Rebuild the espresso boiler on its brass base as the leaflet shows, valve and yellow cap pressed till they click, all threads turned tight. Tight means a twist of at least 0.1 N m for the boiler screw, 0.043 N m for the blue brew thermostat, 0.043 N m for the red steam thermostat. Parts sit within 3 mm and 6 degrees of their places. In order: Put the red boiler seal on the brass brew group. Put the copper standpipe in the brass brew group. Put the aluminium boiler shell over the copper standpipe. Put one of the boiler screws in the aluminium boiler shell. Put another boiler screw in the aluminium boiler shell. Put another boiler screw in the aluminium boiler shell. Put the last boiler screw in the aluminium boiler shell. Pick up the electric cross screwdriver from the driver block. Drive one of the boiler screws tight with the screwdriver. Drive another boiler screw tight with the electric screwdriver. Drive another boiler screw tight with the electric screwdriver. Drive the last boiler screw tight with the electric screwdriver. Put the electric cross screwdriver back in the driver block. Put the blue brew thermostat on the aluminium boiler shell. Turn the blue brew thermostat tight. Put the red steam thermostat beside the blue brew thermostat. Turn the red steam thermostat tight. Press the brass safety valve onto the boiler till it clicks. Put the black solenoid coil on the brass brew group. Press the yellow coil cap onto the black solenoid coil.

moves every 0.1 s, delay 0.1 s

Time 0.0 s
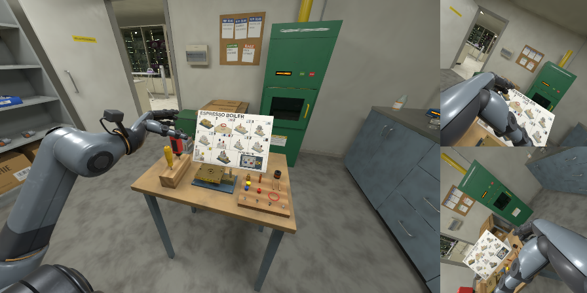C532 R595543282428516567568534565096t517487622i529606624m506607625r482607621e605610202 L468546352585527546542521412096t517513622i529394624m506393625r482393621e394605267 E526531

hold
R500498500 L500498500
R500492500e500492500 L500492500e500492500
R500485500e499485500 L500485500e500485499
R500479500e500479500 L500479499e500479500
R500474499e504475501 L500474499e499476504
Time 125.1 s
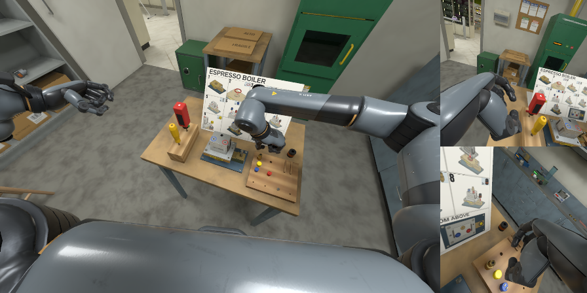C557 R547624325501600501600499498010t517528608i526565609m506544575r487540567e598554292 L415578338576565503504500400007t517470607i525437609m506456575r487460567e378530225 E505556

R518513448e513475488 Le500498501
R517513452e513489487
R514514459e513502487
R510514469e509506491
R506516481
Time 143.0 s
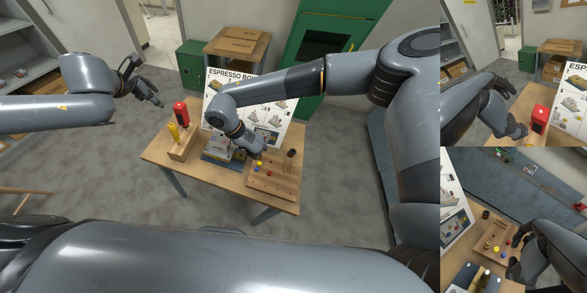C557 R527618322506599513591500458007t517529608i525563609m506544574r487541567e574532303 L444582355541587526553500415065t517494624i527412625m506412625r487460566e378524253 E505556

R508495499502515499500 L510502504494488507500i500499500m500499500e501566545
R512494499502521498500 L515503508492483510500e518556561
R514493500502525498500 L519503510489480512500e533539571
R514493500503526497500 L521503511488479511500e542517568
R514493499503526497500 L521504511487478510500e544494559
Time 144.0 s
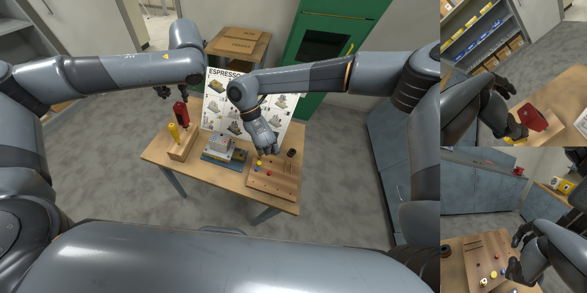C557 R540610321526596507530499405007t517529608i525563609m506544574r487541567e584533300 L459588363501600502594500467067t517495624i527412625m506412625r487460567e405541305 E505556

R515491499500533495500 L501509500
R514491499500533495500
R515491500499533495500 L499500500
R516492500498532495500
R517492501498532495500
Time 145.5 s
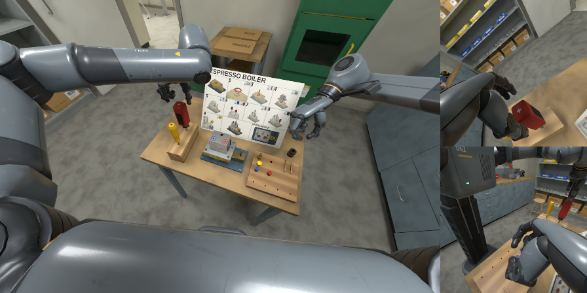C557 R567595319499584445400499501007t517529608i525563609m506544574r487541567e617533269 L460591364500600500596500471067t517495624i527412625m506412625r487460567e408536306 E505556

R520491498495532502500
R520491498495533502500
R520491497495533503500
R521490496496533503500
R521490496496533504500
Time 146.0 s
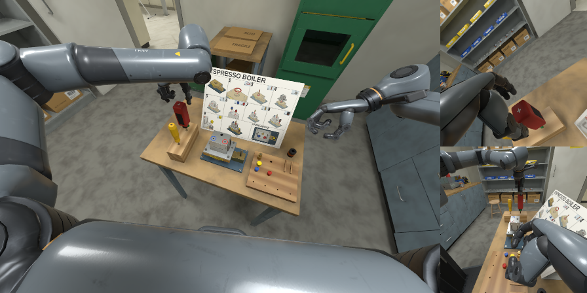C557 R576590318462577449419500559007t517529608i525563609m506544574r487541567e624531247 L460591364500600500596500471067t517495624i527412625m506412625r487460567e408536306 E505556

R521490496497532504500
R521490495497532504500
R522488495498533505500
R523488495499533506500e489497451
R523488494499532505500
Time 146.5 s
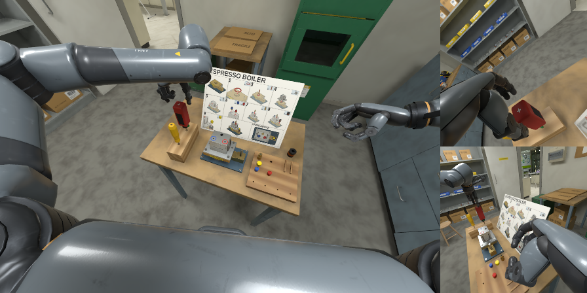C557 R587584317432571479470500595007t517529608i525563609m506544574r487541567e622527221 L460591364500600500596500471067t517495624i527412625m506412625r487460567e408536306 E505556

R523487494500531505500
R520489495500526504500
R515491497500518503500
R508496499500510502500
R503499500
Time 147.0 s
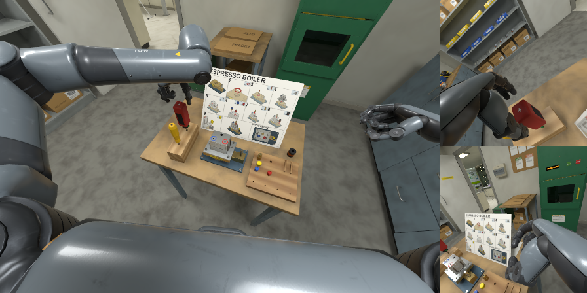C557 R599578316425564516521500598007t517529608i525563609m506544574r487541567e614526201 L460591364500600500596500471067t517495624i527412625m506412625r487460567e408537307 E505556

hold
hold
L500509499e501497500
L499518500e502494500
L499522500e503495501
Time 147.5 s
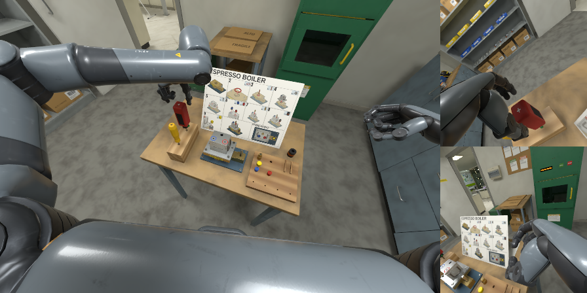C557 R599578316425564518524500597007t517529608i525563609m506544574r487541567e614526200 L460593364500600500596500471067t517495624i527412625m506412625r487460567e408536307 E505556

L500522500e502498501
L500523500e501502501
L499522500e502506502
L499519500
L500515500
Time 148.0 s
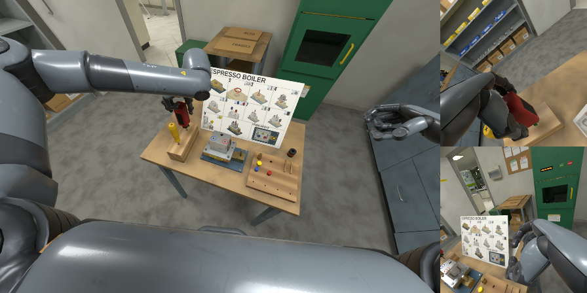C557 R599577316425564518524500597007t517529608i525563609m506544574r487541567e614526200 L459605364500600500596500471067t517495624i527412625m506412625r487460567e410536308 E505556

L500508500
hold
L500500499
hold
Lt500499500i500502500m500503500
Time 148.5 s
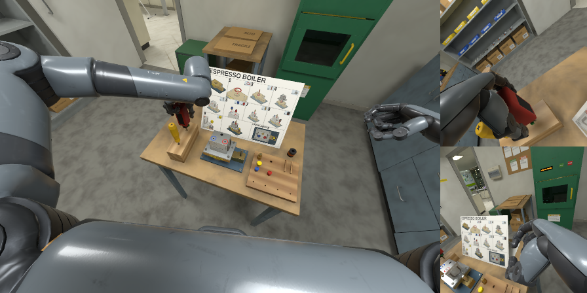C557 R599577316425564518524500597007t517529608i525563609m506544574r487541567e614526199 L459609364500600500596500471067t517495624i527412625m506412625r487460567e410538308 E505556

Lt500497500i500504500m500505500
Li500504500m500505500
Lt500497500i500504500m500505500
Lt500497500i500505500m500505500
Lt500497500i500505500m500505500
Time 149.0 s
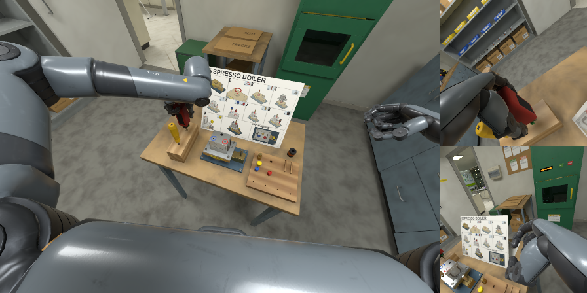C557 R599577316425564518524500597007t517529608i525563609m506544574r487541567e614526200 L459609364500600500596500471059t517492624i527416625m506418625r487460567e410538308 E505556

Lt500497500i500505500m500505500
Lt500497500i500505500m500505500
Lt500496500i500505500m500505500
Lt500496500i500505500m500505500
Lt500496500i499505500m500505500
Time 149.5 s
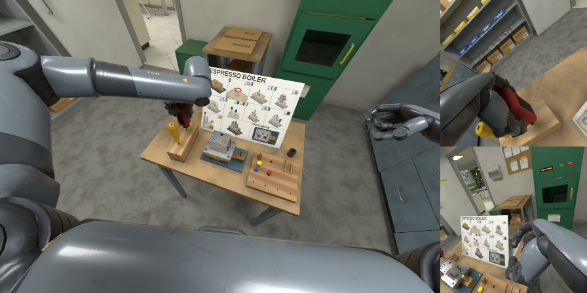C557 R599577316425564518524500597007t517529608i525563609m506544574r487541567e614526199 L459609364500600500596500471046t517487624i526424625m506425625r487460567e410538308 E505556

Lt500495500i499506500m500501500
Lt500495500i499506500m500499500
Lt500499500i500501500m500501500
Lt501482496i499509497m500510497r500500498
Lt503464489i499518494m500518493r500500497
Lt505452481i498525492m500523490
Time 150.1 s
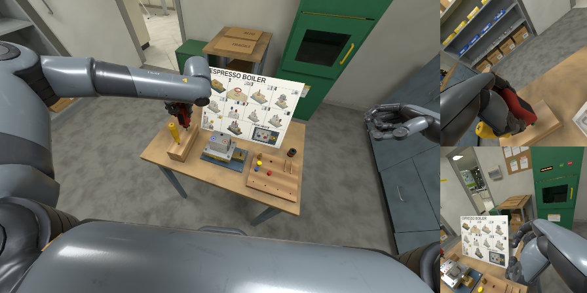C557 R599577316425564518524500597007t517529608i525563609m506544574r487541567e614526199 L459609364500600500596500471038t517483624i526429625m506429625r487460567e410538308 E505556

Lt505454481i498524492r500500497
Lt506453480i498526491m500524490r500500497
Lr500500497
Lr500500497
L500497500
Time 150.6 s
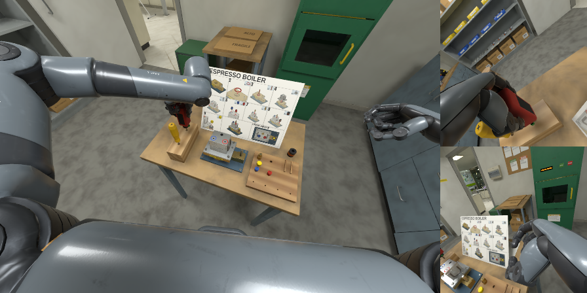C557 R599577316425564518524500597007t517529608i525563609m506544574r487541567e614526199 L459609364500600500596500471035t516481623i526429624m506429624r487460562e410538308 E505556

L500487500r500500497
L500473500
L500458499501500500500e497478494
L502448497501501500500r500499499e499468492
L509447488500507500500e500460488
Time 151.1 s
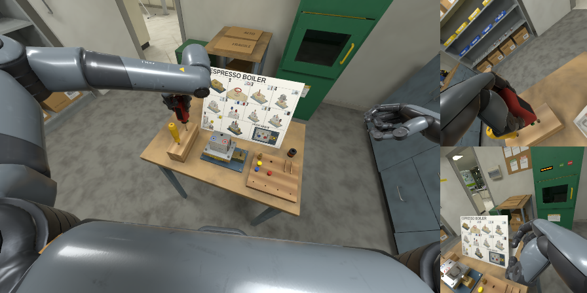C557 R599577315425564518523501597007t517529608i525563609m506544574r487541567e614526199 L459599363500600500596500471035t516481623i526429625m506429624r487460558e410533306 E505556

L517454476500513500500e499464486
L524472466500518500500r500499499e496478488
L529491461500521500500e497491493
L531504460499522500500e500496498
L530509463499521500500
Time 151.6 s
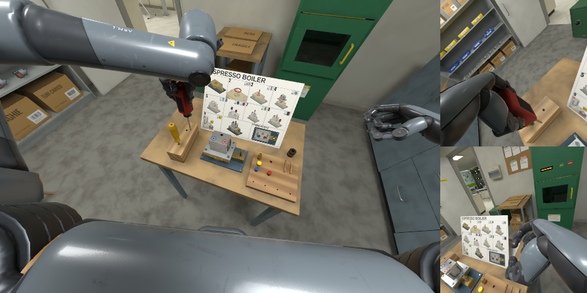C557 R599577316425564518523500597007t517529608i525563609m506544574r487541567e614526200 L469580350500600501585501448035t516481623i526429625m506429624r487458557e408519301 E505556

L527513470500516500500
L523516478500511500500
L516516488
L510514497
L505508500
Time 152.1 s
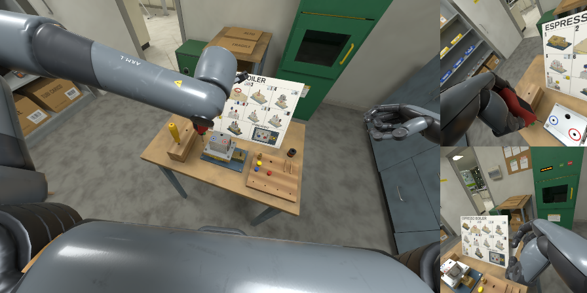C557 R599578316425564518523500597007t517529608i525563609m506544574r487541567e614526200 L483588336499600501569501427035t516481623i526429625m506429624r487458557e412520304 E505556

L501502500
L500499499500501499500
hold
L499498500500500500500
hold
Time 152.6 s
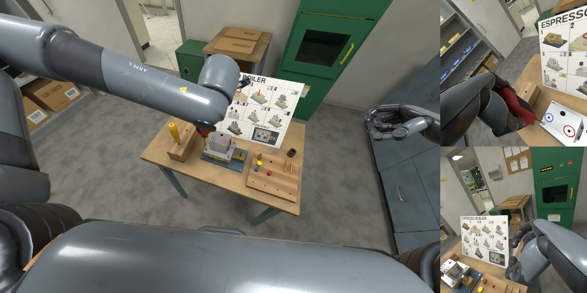C557 R599578316425564518524500597007t517529608i525563609m506544574r487541567e614526200 L484591336500600501568500427035t516481623i526429625m506429624r487458557e413521305 E505556

L500500500
L500502499
L500503499t508454480r500499500
L500503499
L500502499
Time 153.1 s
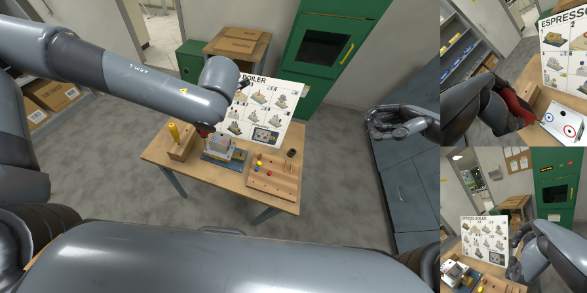C557 R599578316425564518524500597007t517529608i525563609m506544574r487541567e614526199 L484592336500600501568500427035t517481623i526429625m506429624r487458557e413522305 E505556

hold
L500499500
hold
hold
L499502499
L499505499
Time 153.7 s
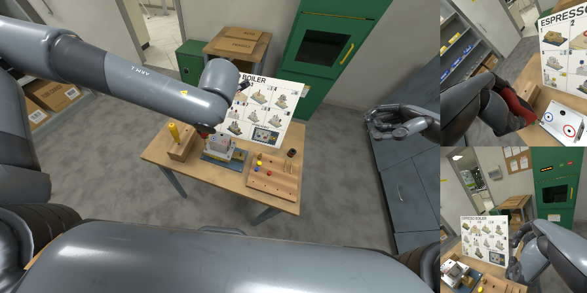C557 R599578316425564518524500597007t517529608i525563609m506544574r487541567e614526199 L484592336500600501568500427035t519481624i526429625m506430624r486457557e414522306 E505556

L500506500500501500500
L500507500t504453480
hold
L499507500499501500500
hold
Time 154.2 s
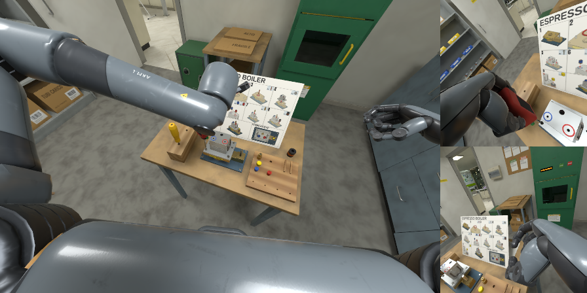C557 R599578316425564518524500597007t517529608i525563609m506544574r487541567e614526200 L484594336500600501567501426035t517481623i526430624m506430624r486457557e413523307 E505556

L498508500
L498508500499501500500
hold
L500507500499501501500
hold
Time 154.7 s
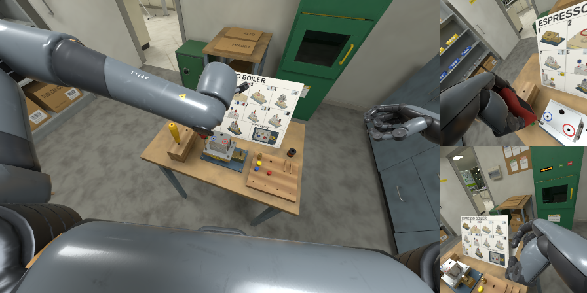C557 R599578316425564518523500597007t517529608i525563609m506544574r487541567e614526200 L484594336500600501566501425035t517481623i526430624m506430624r486457557e413523306 E505556

L499507500499501500500
hold
L498508499499501500500
hold
L500507500499501501500
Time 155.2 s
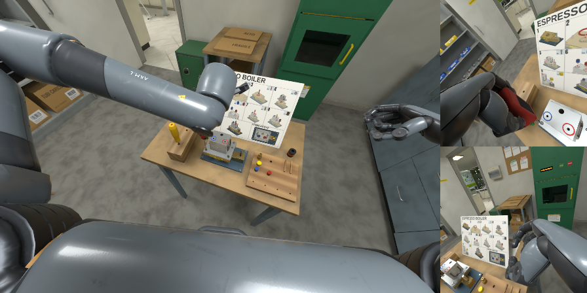C557 R599577316425564518523500597007t517529608i525563609m506544574r487541567e614526200 L484594336500600501565501424035t517481623i526430624m506430624r486457557e413523306 E505556

hold
L499507500499501500500
hold
L498507499
L498508498500501500500
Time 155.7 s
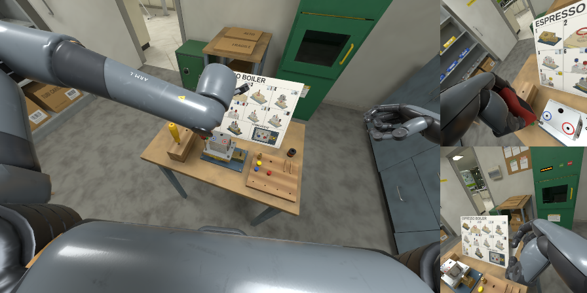C557 R599578316425564518524500597007t517529608i525563609m506544574r487541567e614526200 L484594336500600501564500423035t517481623i526430624m506430624r486457557e412524306 E505556

hold
hold
L500507500499501501500
hold
L498507500499501500500
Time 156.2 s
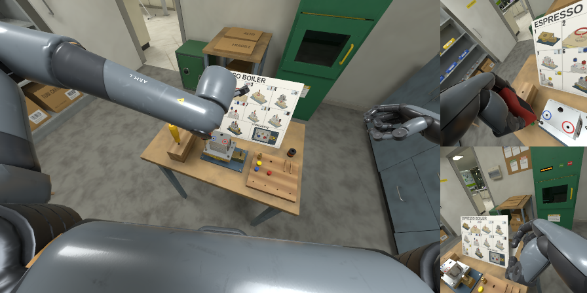C557 R599577316425564518524500597007t517529608i525563609m506544574r487541567e614526200 L484594336500600502562501422035t517481623i526430624m506430624r486457557e412524306 E505556

L498507500
L498507500
L498508500499501500500
hold
hold
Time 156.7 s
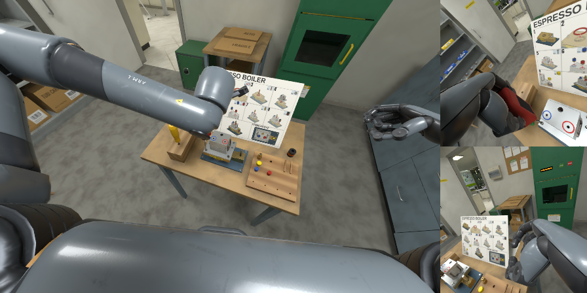C557 R599577316425564518524500597007t517529608i525563609m506544574r487541567e614526200 L484595336500600502561501421035t517481623i526430624m506430624r486457557e412524306 E505556

L499507500499501500500
L499507500
L501508500499501501500
L500500501500500500500i498527491m500521491
hold
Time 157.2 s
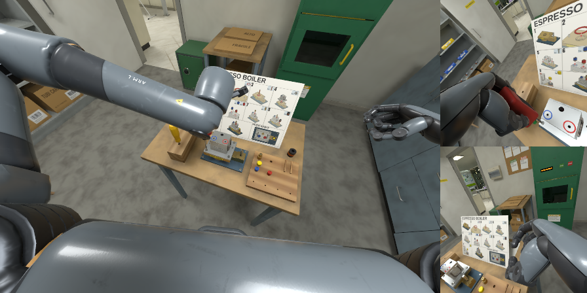C557 R599577316425564518524500597007t517529608i525563609m506544574r487541567e614526200 L484595336500600501562501421034t525482624i526429625m506433624r486457557e412524306 E505556

Lt496453480m500519492
hold
L500500500
L500500501500501500500t495453480
L500499501500497500500
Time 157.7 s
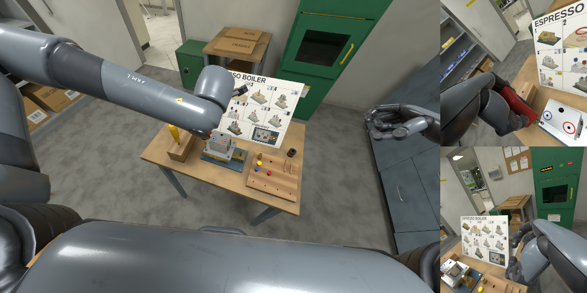C557 R599577316425564518524500597007t517529608i525563609m506544574r487541567e614526200 L484595336501600501563500422034t524482624i526429625m506433624r486457557e411524305 E505556

L500498501500493500500
L500497501500491500500t495453480
L500496499501491500500
L500495499501493500500
L500494499500496500500m500523490
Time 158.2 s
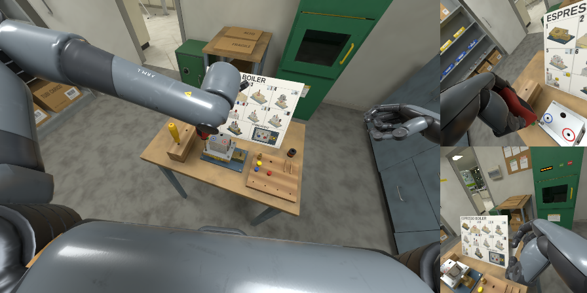C557 R599578315425564518524501597007t517529608i525563609m506544574r487541567e614526199 L484594336500600501575500433035t517481623i526429625m506430625r486457557e415524307 E505556

L501493500500498500500
L501492498501498500500
L500490499501499499500
L500488499t507453480i498526491m500524488
hold
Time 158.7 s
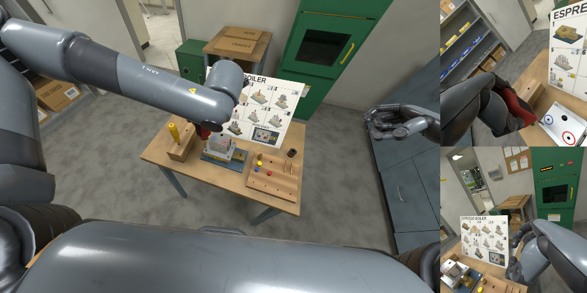C557 R599578315425564518524501597007t517529608i525563609m506544574r487541567e614526199 L484594335500600501578500438035t515481623i526430625m506429625r486457557e416524307 E505556

hold
hold
hold
hold
hold
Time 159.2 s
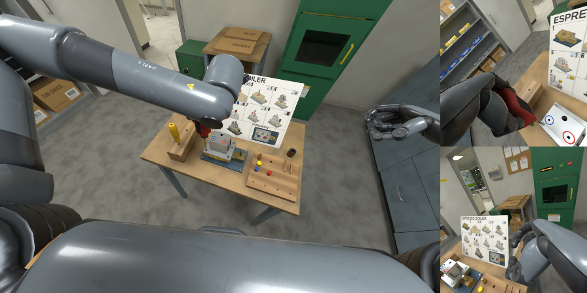C557 R599578316425564518524500597007t517529608i525563609m506544574r487541567e614526199 L484591336501600501578500437035t515481623i526430625m506429625r486457557e416523307 E505556

L499500499
L499500498
hold
hold
L500498500
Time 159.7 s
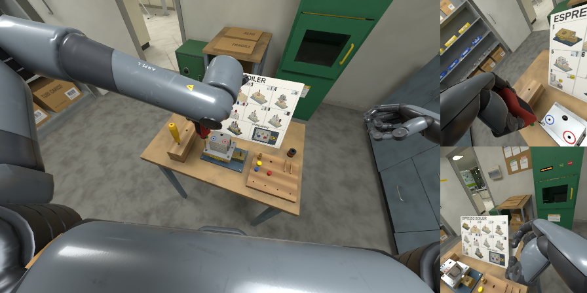C557 R599578316425564518523500597007t517529608i525563609m506544574r487541567e614526200 L484592336501600501578500437035t515481623i526430625m506429625r486457557e415523307 E505556

L504490495e505487497
L509482489e511475495
L519482477e522467494
L528486466e534463494
L538488462499500501500e546462493
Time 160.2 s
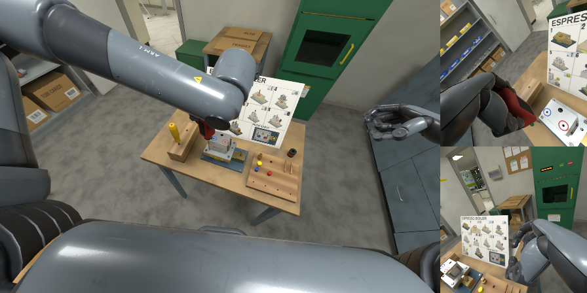C557 R599577316425564518523500597007t517529608i525563609m506544574r487541567e614526199 L490586329501600501578500437035t515481623i526430625m506429625r486457557e421514305 E505556

L544490465e553469494
L550494482e556478494
L551496504e552491497
L539498528e535505503
L523500547499500499500e518513508
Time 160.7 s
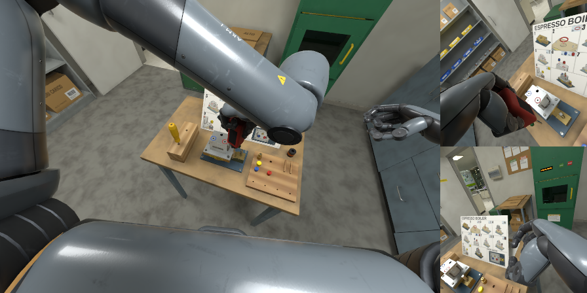C557 R599578316425564518524500597007t517529608i525563609m506544574r487541567e613526200 L514583320500600501578501437035t515481623i526430625m506429625r486457557e448500303 E505556

L507501554e506514509
L498502550e500513509
L494507538e498512508
L494513524e498511507
L495515510e498508505
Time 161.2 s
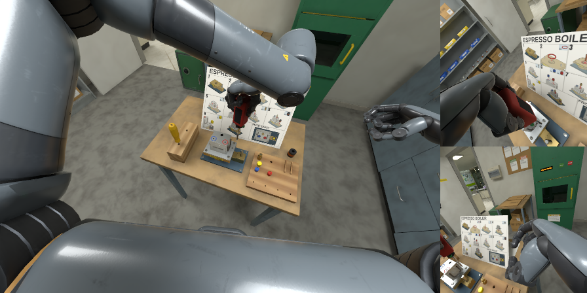C557 R599578316425564518524500597007t517529608i525563609m506544574r487541567e614526199 L517586344500600499578500437035t515481623i526430625m506429625r486457557e454507306 E505556

L496513500e498505503
L497508497e499502501
hold
hold
hold
hold
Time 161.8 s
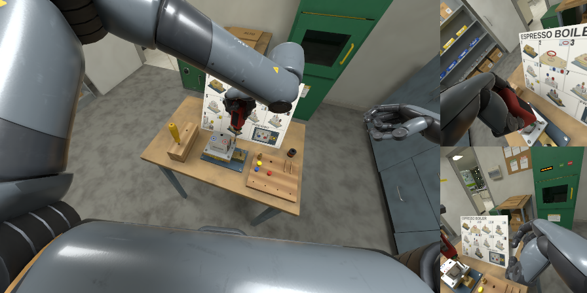C557 R599578316425564518524500597007t517529608i525563609m506544574r487541567e614526199 L516591345500600500578500437035t515481623i526430625m506429625r486457557e453510308 E505556

Lm500524490
L499497499
hold
L500498499
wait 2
L498501502
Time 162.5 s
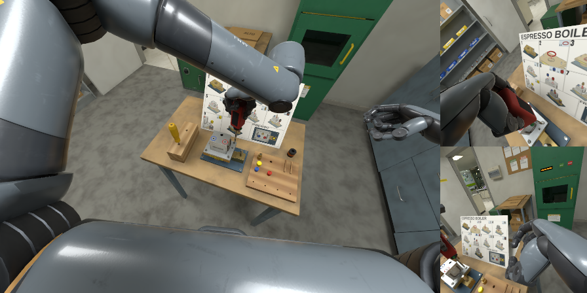C557 R599578316425564518524500597007t517529608i525563609m506544574r487541567e614526199 L516590345500600500578500437035t515481623i526430625m506429625r486457557e453509308 E505556

L497503504
L498504503
L499504501
hold
L500500499
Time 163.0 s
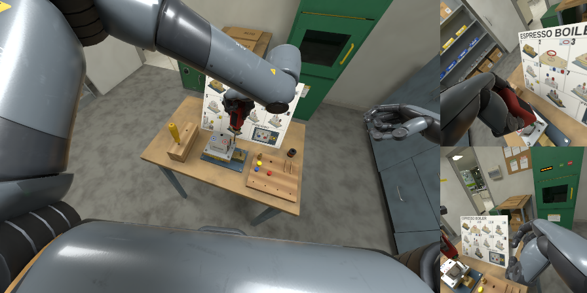C557 R599578316425564518524500597007t517529608i525563609m506544574r487541567e614526199 L515592346500600500578500437035t515481623i526430625m506429625r486457557e453511308 E505556

hold
hold
hold
L500502500500501500500
L500505500
L499506499
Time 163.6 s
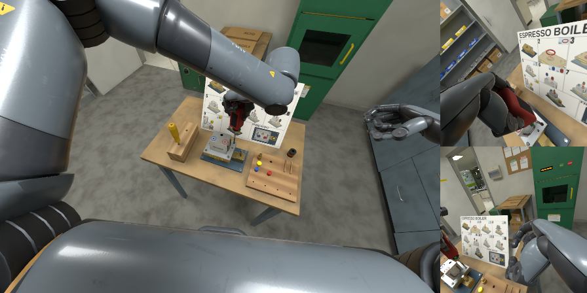C557 R599578316425564518524500597007t517529608i525563609m506544574r487541567e614526199 L515593346500600500577500436035t515481623i526430625m506429625r486457557e453511309 E505556

L499507499
L499508501499501500500
hold
L499508500499501500500
hold
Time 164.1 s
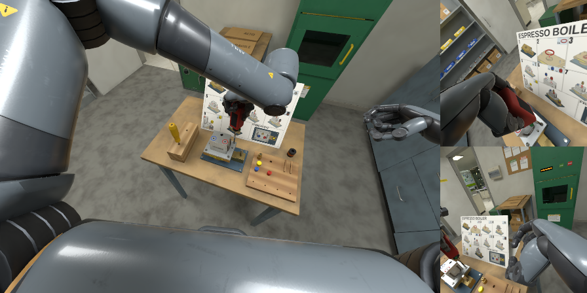C557 R599578316425564518524500597007t517529608i525563609m506544574r487541567e614526200 L515593347501600500577500436035t515481623i526430625m506429625r486457557e453511310 E505556

L500508500499501501500
hold
L499507499500501500500
L498508498
L498508500499501500500
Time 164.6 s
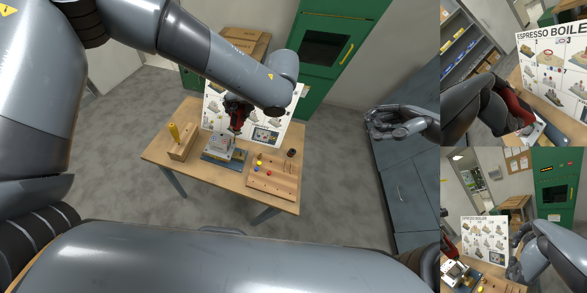C557 R599578316425564518523500597007t517529608i525563609m506544574r487541567e614526200 L515594346500600501575500434035t515481623i526430625m506429625r486457557e452511309 E505556

hold
hold
L499508501499501500500
hold
hold
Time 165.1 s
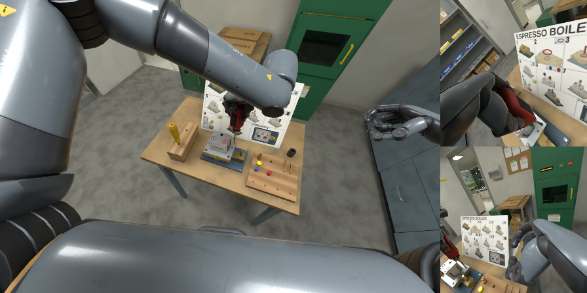C557 R599578316425564518524500597007t517529608i525563609m506544574r487541567e614526200 L515594347500600500574500433035t515481623i526430625m506429625r486457557e452511310 E505556

L499508499500501500500
hold
hold
L498508500499501500500
hold
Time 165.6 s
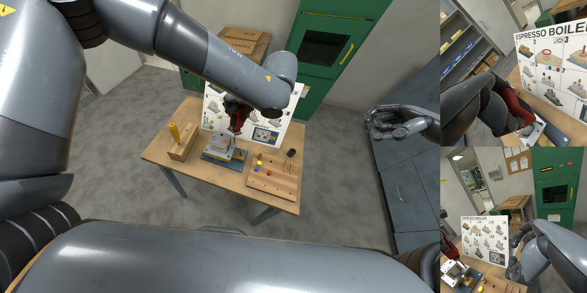C557 R599578316425564518524500597007t517529608i525563609m506544574r487541567e614526200 L515594346501600501573500432035t515481623i526430625m506429625r486457557e452511310 E505556

hold
L500508500499501501500
hold
hold
L499508501499501500500
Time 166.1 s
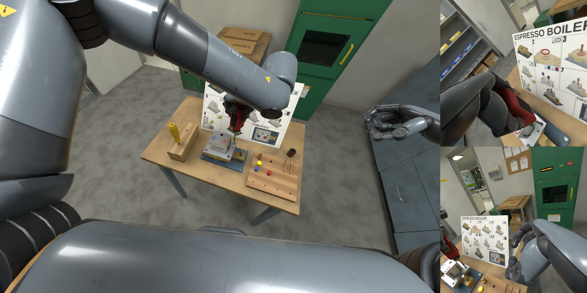C557 R599578316425564518524500597007t517529608i525563609m506544574r487541567e614526200 L515594346500600500572500431035t515481623i526430625m506429625r486457557e452512310 E505556

hold
L498508500
L498508498500501500500
hold
hold
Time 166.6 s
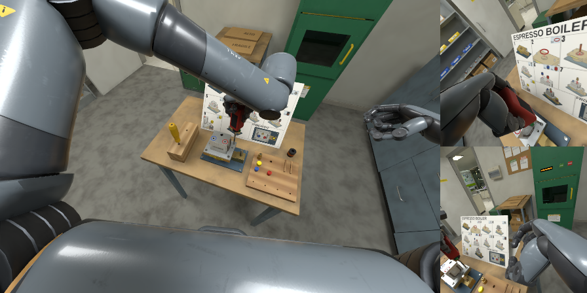C557 R599578316425564518524500597007t517529608i525563609m506544574r487541567e614526200 L515595346500600501571500430035t518481623i526429625m506430624r486457557e451512310 E505556

L500500501500500500500
Lt498452480m500519492
hold
Lt495452480
hold
